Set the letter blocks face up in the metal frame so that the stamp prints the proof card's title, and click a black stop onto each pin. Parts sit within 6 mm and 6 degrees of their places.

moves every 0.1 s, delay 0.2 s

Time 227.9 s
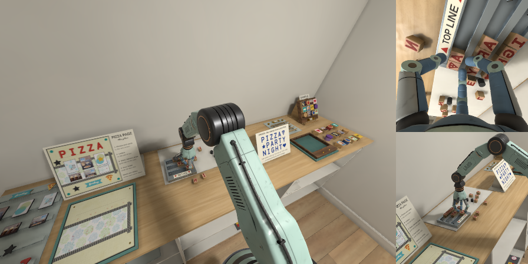C539 R488671388499600502482498598033t500458646i518505645m490507646e516554325

R556499520499539500500i497500500
R558500521499541500500
R558500521499541500500i499500500
R556501520499540499500
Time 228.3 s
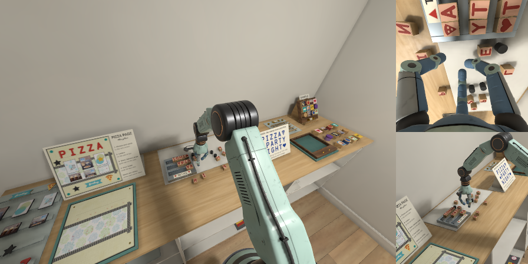C539 R511670396499600501538500593031t500457646i512507646m489507646e529554329

R551503519499536499500
R541505515500529499500
R528506510500520499500
R516505505500512499500
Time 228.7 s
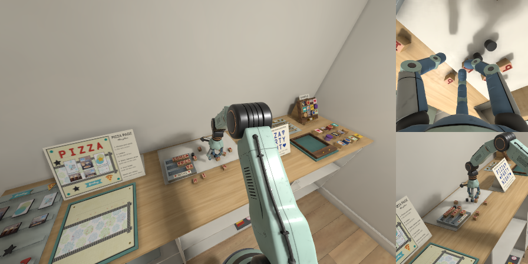C539 R535671404499600500582501558030t500457646i512507646m489507646e540558334

R507503503
hold
R500500500500500500500
hold
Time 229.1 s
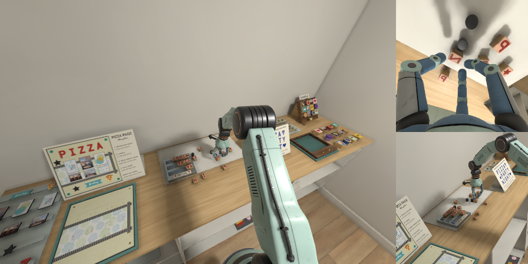C539 R541673406500600500590500544030t500457646i512507646m489507646e542560335

hold
R500504499
R500508499
R500512499
R499513500
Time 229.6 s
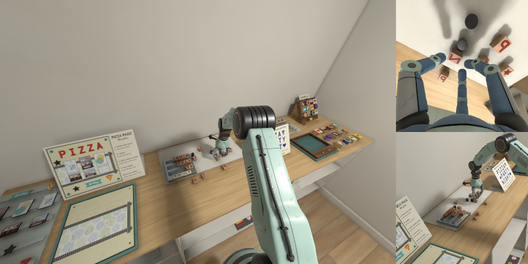C539 R541674406500600500590500544030t500457646i512507646m489507646e542561336

R499510500
R500506500
R501503500
hold
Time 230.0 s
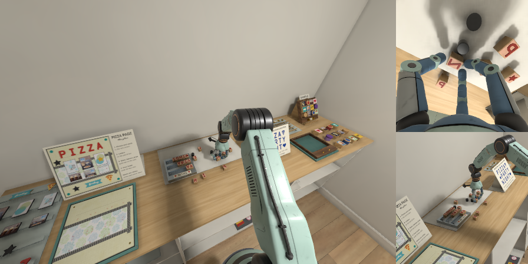C539 R541679406500600500590500544030t500457646i512507646m489507646e542563337

hold
hold
Rt500509500i497498500m503498500
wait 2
Rt500503501i498499500m501498500
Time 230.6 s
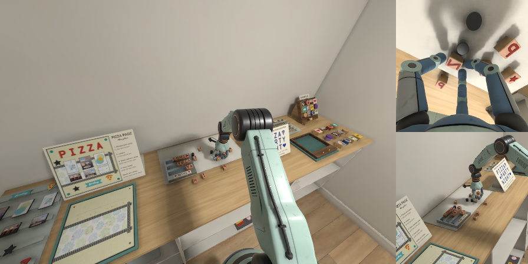C539 R541679406500600500590500544026t500462646i511506647m490507647e542564337

Rt500505501i497498500m502497500
Rt500507500m502496499
Rt500508499i497497499m502495499
R500501500t500509498i497496498m502495498
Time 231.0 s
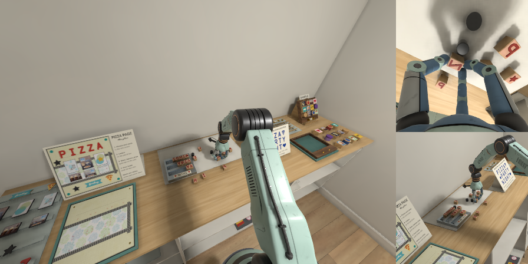C539 R541679406500600500590500544021t500465648i508506648m491506647e542563337

Rt500509496i498495497m503494497
Rt500509495i499495496
hold
hold
R500494500
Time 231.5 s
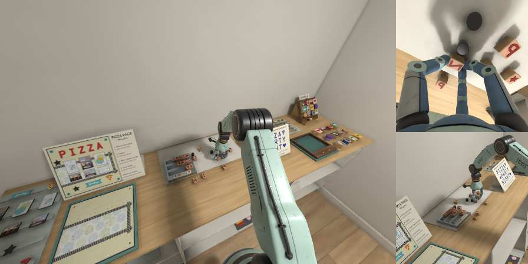C539 R541679406500600500590500544020t500466646i508505646m492505647e542564337

R500487500
R500480500
R498478499
R491481497500494500500
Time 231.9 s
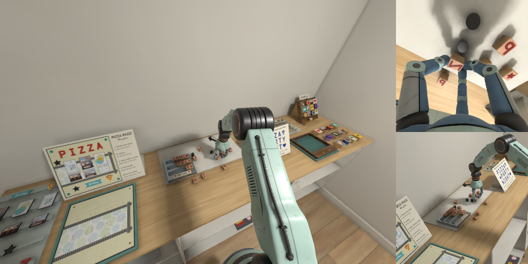C539 R541674406500600500590500544020t500466646i508505645m492505647e542561335

R481487494500487500500
R469492489500479500500
R458495485500472500500
R450497482500466500500
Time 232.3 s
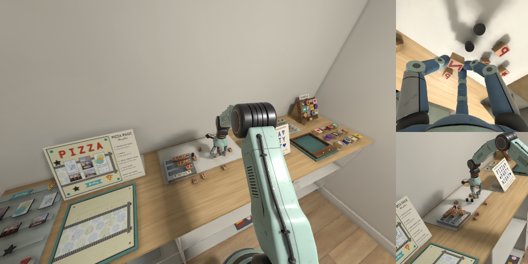C539 R533668403500600500580500560020t500466646i508505645m492505647e538556332

R448499481500465500500
R447500481500464500500
R447500481499463500500
R447500481499463500500
